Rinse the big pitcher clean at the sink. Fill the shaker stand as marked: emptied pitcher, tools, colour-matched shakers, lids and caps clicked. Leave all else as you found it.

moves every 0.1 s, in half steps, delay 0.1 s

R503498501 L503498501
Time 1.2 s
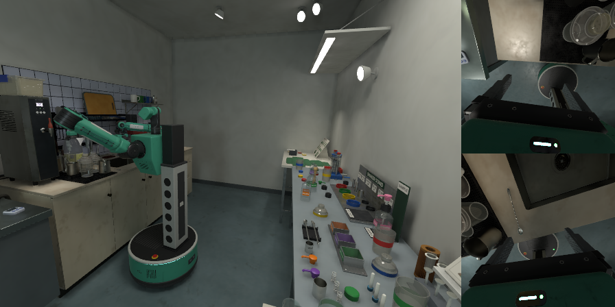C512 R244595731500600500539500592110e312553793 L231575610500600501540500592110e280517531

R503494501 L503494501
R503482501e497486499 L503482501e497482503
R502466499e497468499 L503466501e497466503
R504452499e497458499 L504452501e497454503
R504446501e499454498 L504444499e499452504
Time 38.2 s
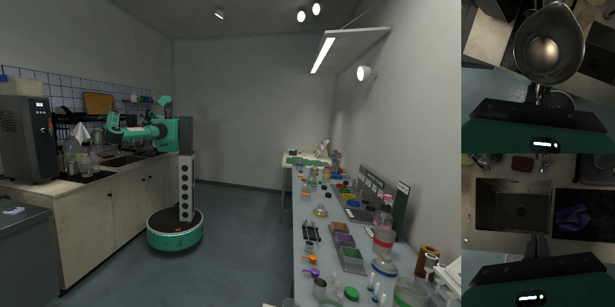C512 R255563830464593502505500600004e326536902 L246564665463593501508502600008e308545588

hold
hold
hold
hold
hold
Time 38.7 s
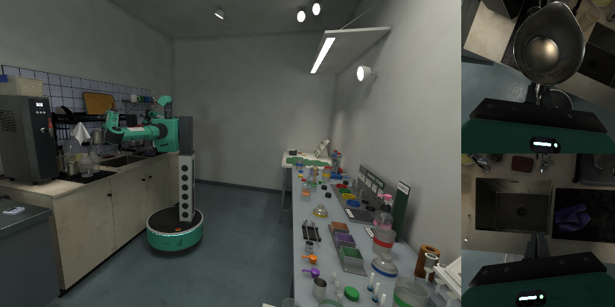C512 R255563830464593502505500600004e326536902 L246563664464593501505500600008e309545587

R503498501 L503498501
R503500503
hold
R503498501 L503498501
hold
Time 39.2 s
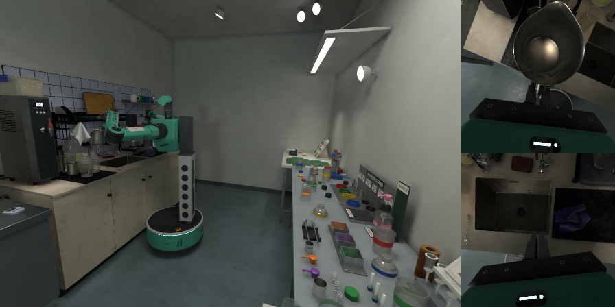C512 R255563830464593502505500600004e327536902 L246563664464593501505500600008e308545588

hold
B499502506
B496505517
B492509530
R504496494 B489513541
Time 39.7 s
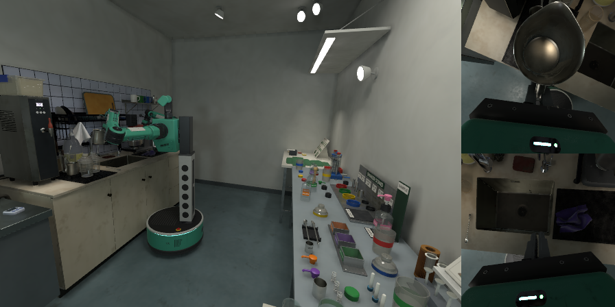C512 R253563828464593501503500600004e324536901 L248563661464593500503501600008e312545586

B487517551
B485519561
B482521568
B480522575
B480523578
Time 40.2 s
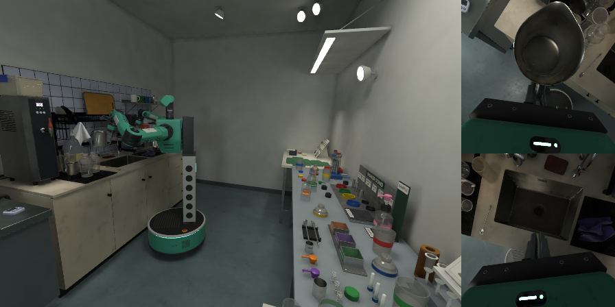C512 R246563795465593494483500599004e301536881 L274563631465593494483500599008e351545570

B479524580
B479524581
B479523578
B481522573
B483521567
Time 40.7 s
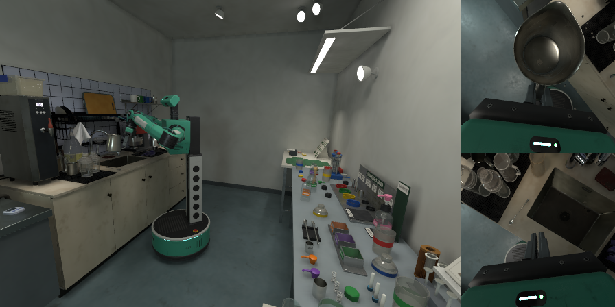C512 R247563747468593484456500590004e276536845 L320563597468593484456500590008e412545561

B486518559
B488515549
B490512538
B493508526
B497504514
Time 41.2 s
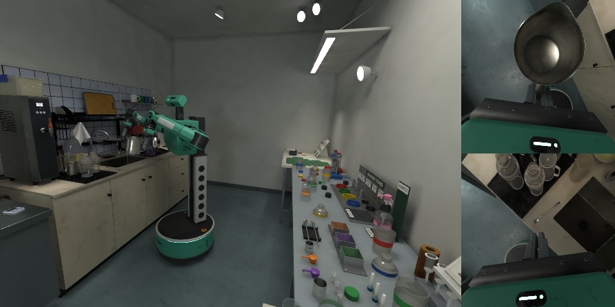C512 R256563714471593478439500579004e264536816 L358563582472593478439500579008e454545565

B499502508
B500505512
B501509523
B501514536
B501519548
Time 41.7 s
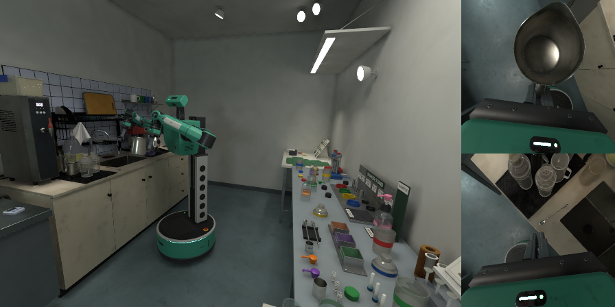C512 R258563705473593476434500576004e261536807 L367563580474593476434501576008e465545566

B500523557
B500526566
B500529573
B500531578
B500531579
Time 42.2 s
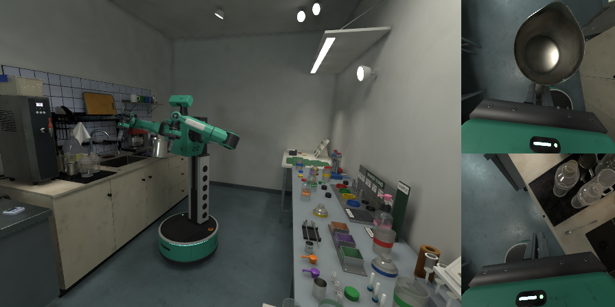C512 R273563666479593471420500559004e254536766 L407563567479593471420501560008e505545576

B500531581
B500531579
B500530576
B500528570
B501524563
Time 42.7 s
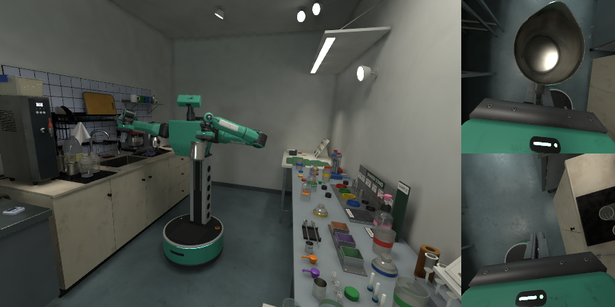C512 R305563621487593466406500534004e257536711 L461563563488593466406500535008e552545600

B501520553
B500517543
B500513531
B500507518
B501503508
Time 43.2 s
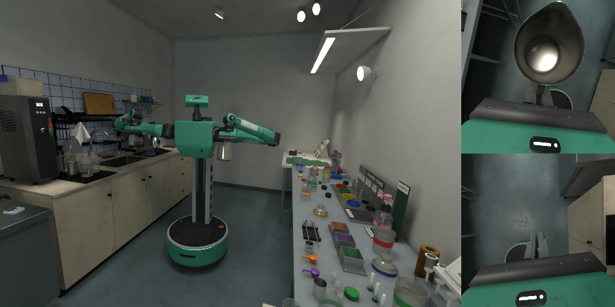C512 R331563597494593465401500517004e268536678 L495563569494593465401500517008e578545622

B502502509
B506505519
B509509532
B512513543
B514516553
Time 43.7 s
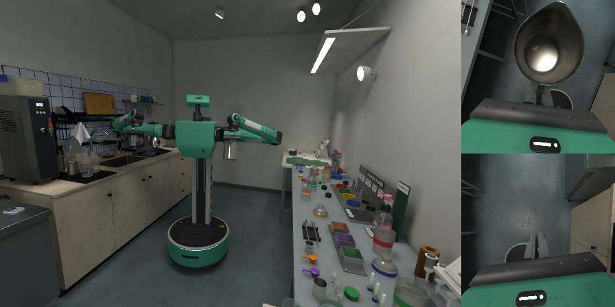C512 R339563589497593464401500510004e272536665 L504563572497593464401501510008e585545629

B517519563
B518521570
B519522575
B520523578
B521524580
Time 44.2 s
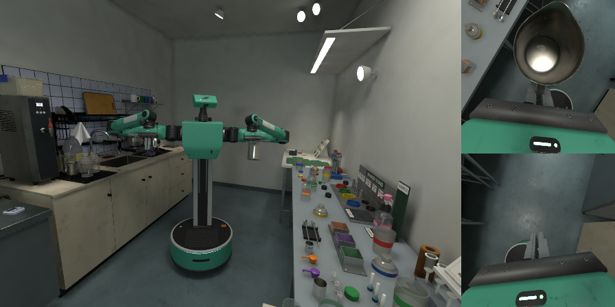C512 R376563560505593464401500487004e292536619 L541563582505593465401501487008e605545657

B521524580
B520523576
B518521571
B516519565
B515517557
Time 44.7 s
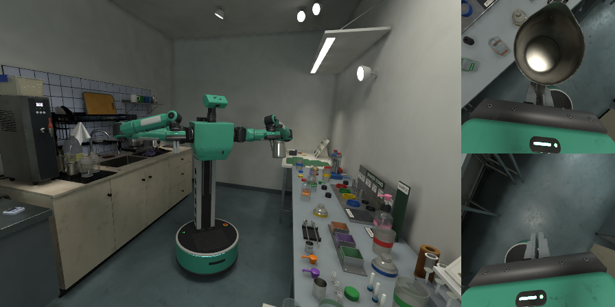C512 R427563539514593467408500460004e330536572 L580563605514593467408500460008e621545695

B513514546
B509510535
B506506523
B503502511
B503501508
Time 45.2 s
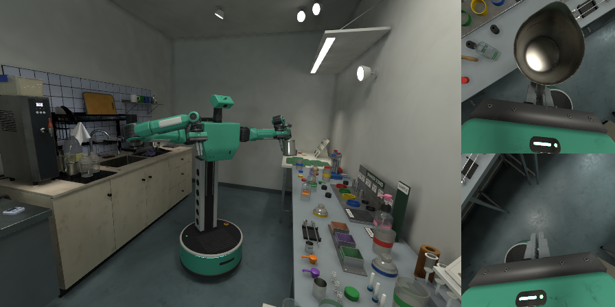C512 R458563534519593470416500446004e357536551 L598564623519593470416500446008e624545718

B506500515
B511501528
B516501540
B521502551
B525502560
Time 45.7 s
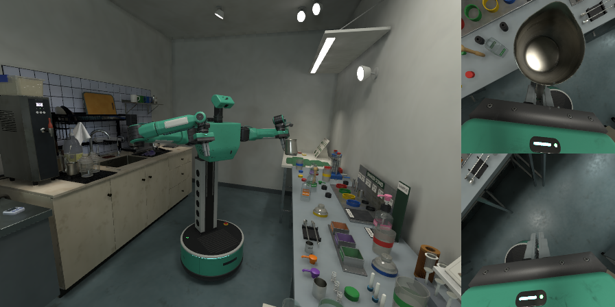C512 R471563530522593471420500440004e370536539 L604563630522593472420501440008e623545727

B528503568
B529503574
B531504579
B531504580
B532504579
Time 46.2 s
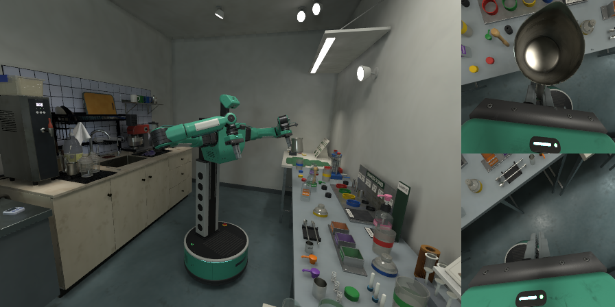C512 R517563525528593478438500422004e416536509 L621563655528593478438501422008e615545754

B530504576
B529503571
B526503566
B523502557
B518502547
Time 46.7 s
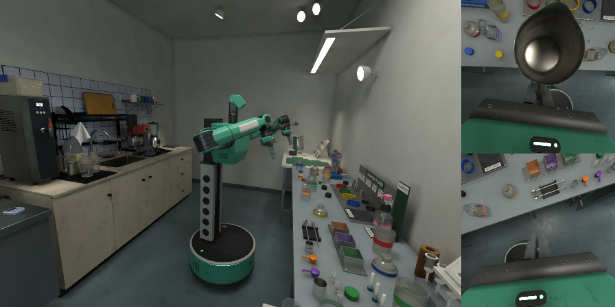C512 R566563533533593486461500408004e473536490 L631563686533593486461500408008e599545780

B514501535
B509501523
B504500511
hold
hold
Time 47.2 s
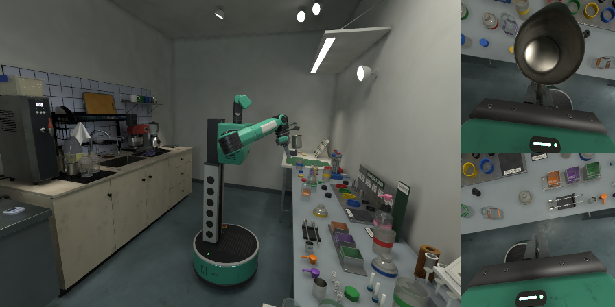C512 R586563541534593490472500404004e498536488 L633563700534593490472500404008e590545789

hold
hold
hold
hold
hold
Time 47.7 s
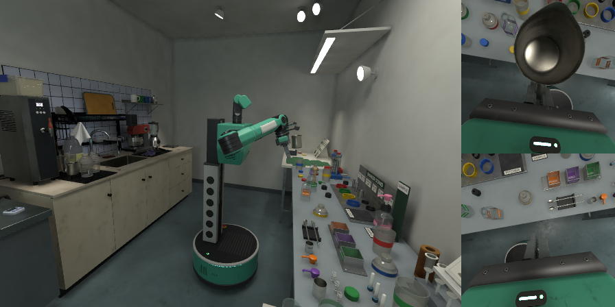C512 R585563541534593490472500404004e498536487 L632563700534593490472500404008e590545789

R478532474499512498540 L520512467501502502500
R458568449499522498540 L546528432502502506500
R449586436499528498540 L557538411503502508500
R449586436499528496530 L557536411502502506500
R448582440497528497500 L553536419501504504500
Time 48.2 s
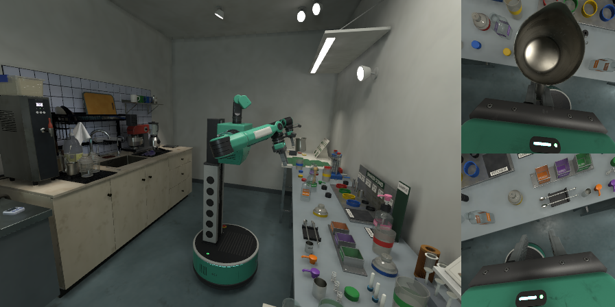C512 R579575532534593485459500409052e486542488 L640568689530595491471500404008e603547779

R446582441497528497500 L554534421501504504500
R448582440497528497500 L556534420502504506500e560510414
R448582440499528496500 L555536418502502506500e554506414
R452578443499526496500 L552534421501502504500
R453572447499526498500e447506524 L549530429501502504500
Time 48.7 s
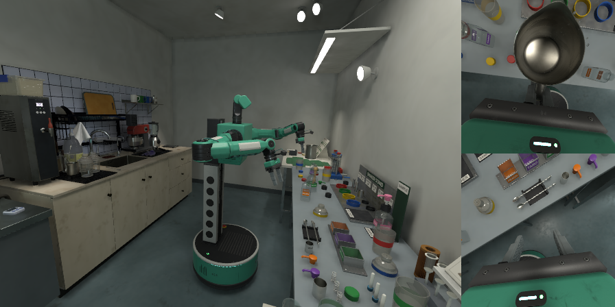C512 R566597516531591475438500422064e463548493 L655578667524597492468501405008e619551758

R461558457497520499500 L540522445501502502500
R469544469497516499500 L530516459501502502500
R480528480497510499500 L520510474
R487518488499506498500 L511506483
R494508494500504500500 L504500494
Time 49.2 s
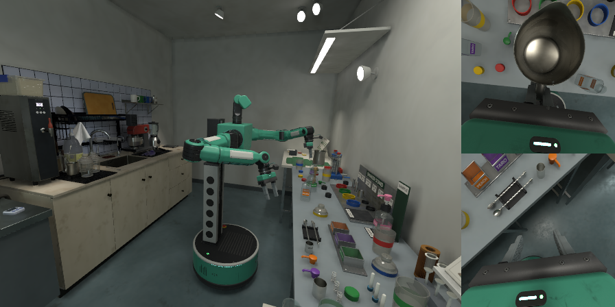C512 R558611505528591468425500433064e453548497 L665585653520598494466501406008e626553743

L502498499
hold
hold
hold
hold
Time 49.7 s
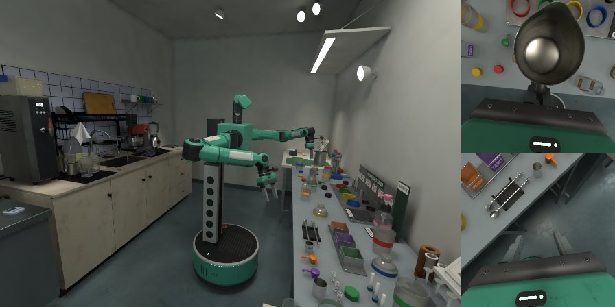C512 R557613504527591468424500435064e453548498 L666585652520598493466501406008e627554741

hold
L497496503
R499498504 L498496505
hold
hold
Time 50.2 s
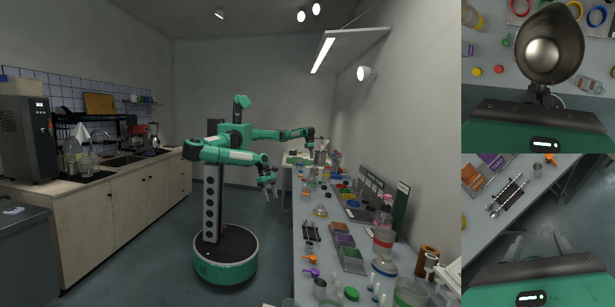C512 R557613504528591468424500435064e453548498 L666585652520598493466501406008e627554742

hold
B501498500
B504493500
R498498501 B508485501
L499498498500500500500 B512476501
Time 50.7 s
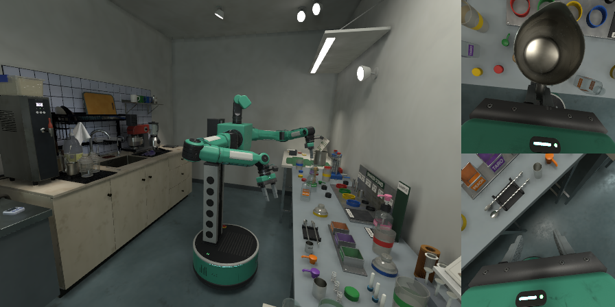C512 R557612503528591468424500435064e453548496 L666585651520598493466500406008e627554741

B516468501
L498496494 B520461500
B524455501
B527449501
B529445501
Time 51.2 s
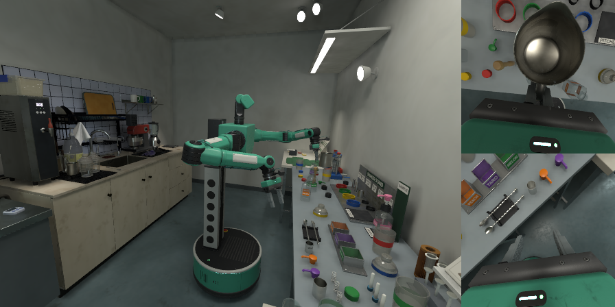C512 R561613484528591468424500435064e457548477 L670585632520598493466500406008e630554722

B531441501
B532438501
B533437501
B533436501
B534436501
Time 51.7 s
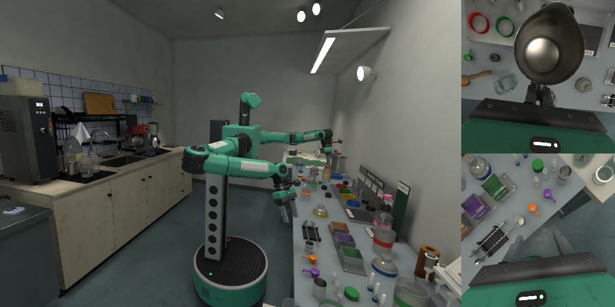C512 R569613450528591468425500434064e465548442 L677585598520598493467500406008e637554688

B532438501
B531441501
B529444502
B527449501
B524455501
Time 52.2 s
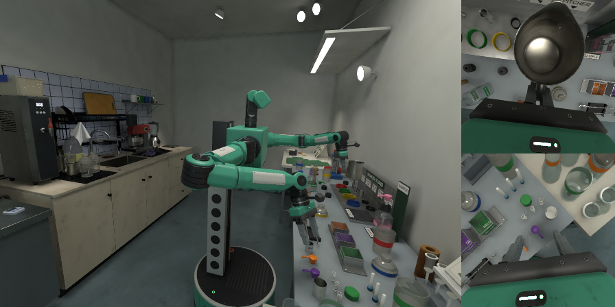C512 R577613415528591468425500434064e473548407 L684585564520598494467501405008e644553653

B520461501
B517468501
B513476500
B509484500
B504492500
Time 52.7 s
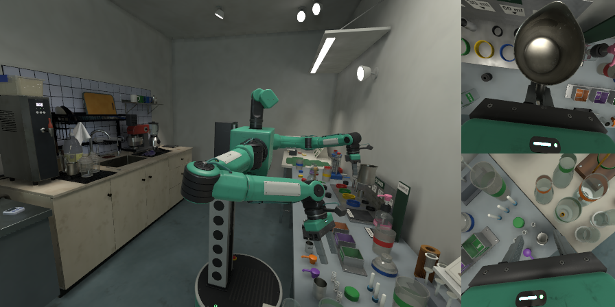C512 R582613393528591469425500434064e478548386 L689585543520598494468501405008e648554632

hold
hold
hold
hold
R497542499 L499544498
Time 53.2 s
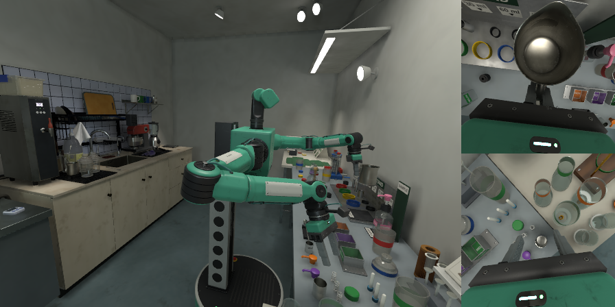C512 R582612392528591468425500434064e478548383 L689585541520598493468500405008e649554630

R496578501 L498590501
R496582506 L499618504
R498562505 L499614503
R497540503 L497608503e491544503
R496524501 L496600501499502498500
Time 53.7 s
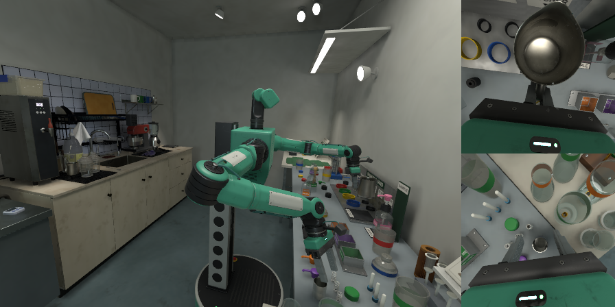C512 R582628392528591468425500434064e483547381 L690607541520598494468500405008e647564631

R496510501 L498582501
R499504503 L498562501
L499540503
L499524503
L498510501
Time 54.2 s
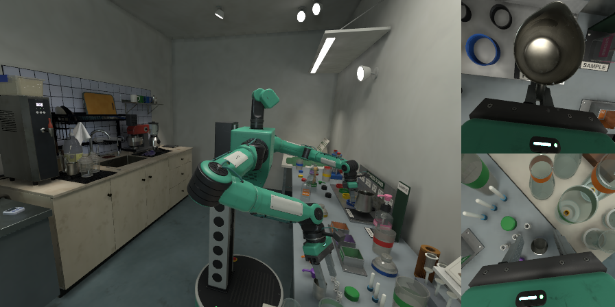C512 R582632392528591468425500434064e484547381 L690627541520598494467501406008e645572631

L498504501
hold
hold
L499496503
hold
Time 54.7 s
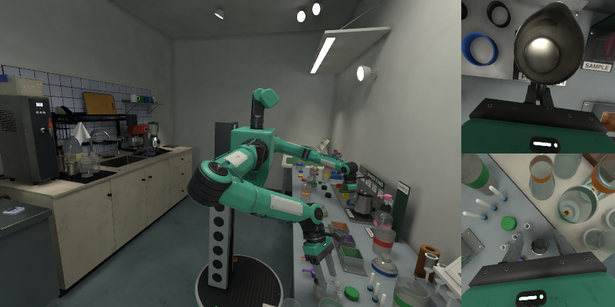C512 R582632392528591469425500434064e484547381 L690629540520598493467500406008e645573631

R497500503 L499498503
R490520514 L497514503
R484542525 L497530503
R486550520 L496530501
R493546509 L498518501
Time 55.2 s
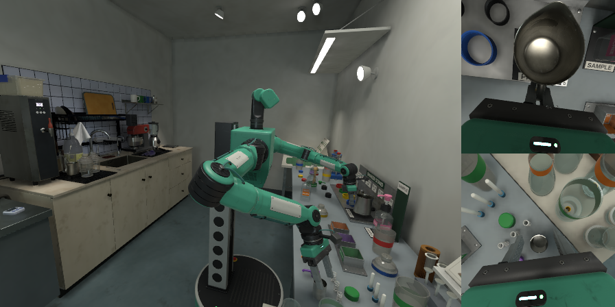C512 R580636394528591468425500434064e486547380 L689633541520598494467501406008e644575631

R497534503 L498508501
R499520503 L499504503
R498510501 L499504503501500502500
R498504501
hold
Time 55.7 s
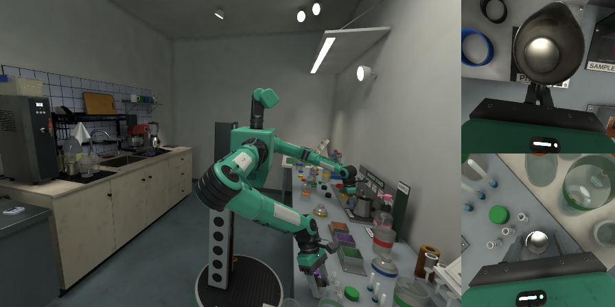C512 R579645395528591469425500434064e491548378 L689635540521598493467500406008e644576631

hold
R501498502500500500472
hold
hold
hold
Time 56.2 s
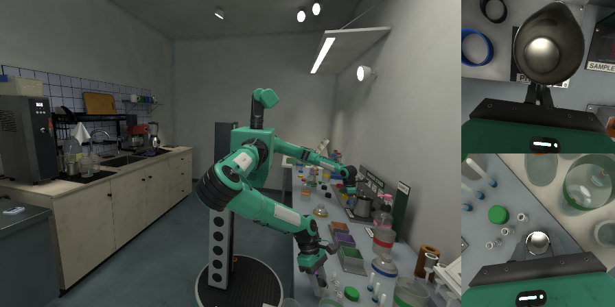C512 R579645395528591469425500434041e491548378 L689635540520598493467500406008e644576631

hold
R499496503500500500494
hold
hold
hold
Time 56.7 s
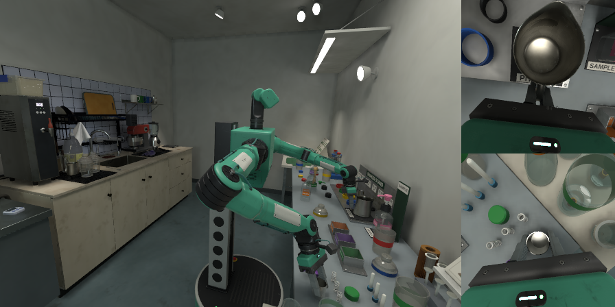C512 R579645395528591469425500434041e491548378 L689635540520598493467500406008e644576631

R499472503 L499504503501500502534
R499448503 L499500503
R499448503 L499472503e506484498
R499464503e483502506 L499436503502502499500e510464503
R498478501 L499414503502508499500
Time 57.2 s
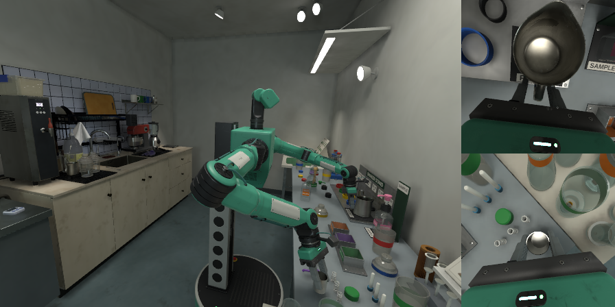C512 R579638395528591469425500434041e486547380 L689633540519598493467500406042e644575631

L496414499502516499500
R498496501 L486428490501538497500
L476450481503558497476
L465472474505568496500
L457484469504570494500
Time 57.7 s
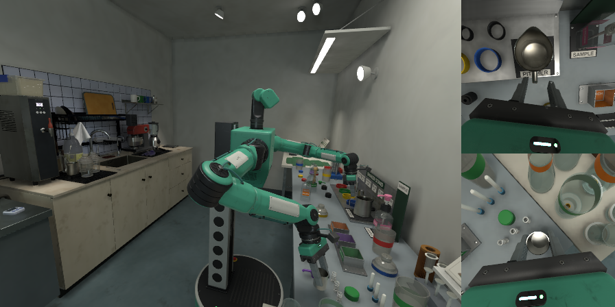C512 R579635395528591469425500434041e485548380 L687614538519598490444502417041e646566632

L451492465504570494500
L450496463504570494500e507492485
L451498465504570494500e507494485
L449498465504570494500e508492482
L449500465504568492500
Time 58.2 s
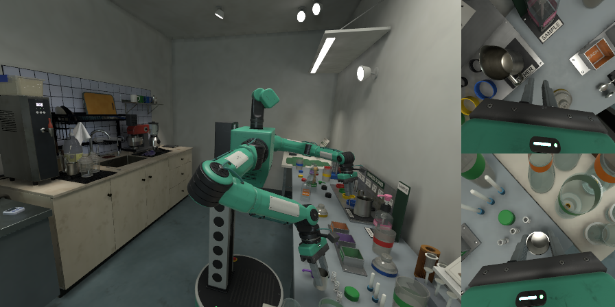C512 R579635395528591469425500434041e485547380 L675612529516597483406510468018e647564629

R499496503 L450498463503570490500
L450498463501570491500
L448498463500570489500
L449500465500568489500
L448498463500570487500
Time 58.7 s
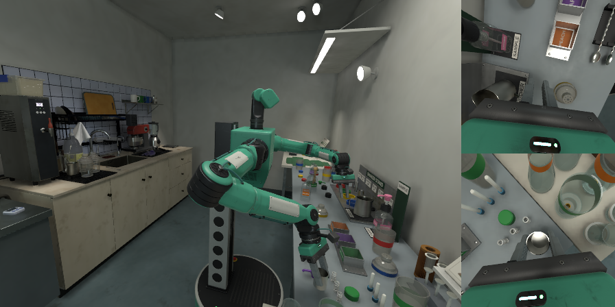C512 R579635395528591469425500434041e485548380 L662612519511597477406518530018e649564624

L451498465500568487500
L448498463499570485500e509494471
L451498465497568486500e508494474
L451496465496568484500e507496472
L449496465496568484500e507496468
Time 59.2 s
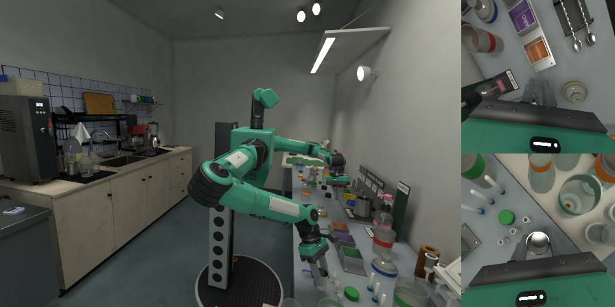C512 R579635395528591469425500434041e485548380 L649612508507595471445528578018e651563617

L448498463496568482500
L450498463496568482500
L450498463495568481500
L449498465495568481500
L449498465492568479500
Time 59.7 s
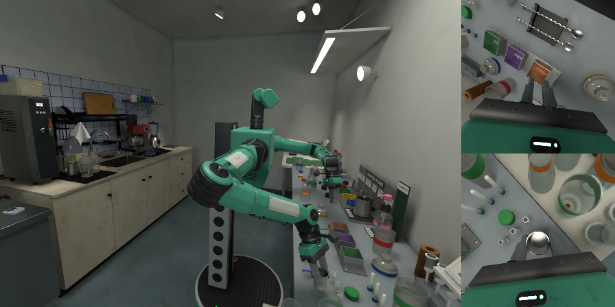C512 R579635395528591469425500434041e485548380 L636612498502594465505535594018e653562609

L451496465492566479500
L449496465492566477500
L451500465492566477500
L452504467490566478500
L454508468490566478500
